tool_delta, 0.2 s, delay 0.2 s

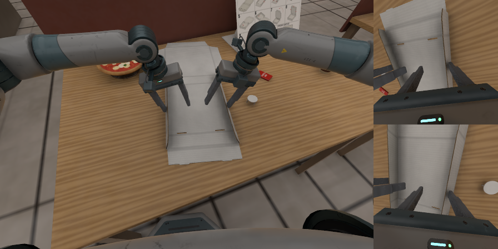R 122 483 446, -28 96 2, 96 28 8, 84. L -41 484 432, 27 96 7, -96 27 -9, 84. Base. Head -6 54. Camera 546, 0 82 58, 100 0 0

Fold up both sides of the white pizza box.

R485526476479497499489 L508507481475502501499 B500500500
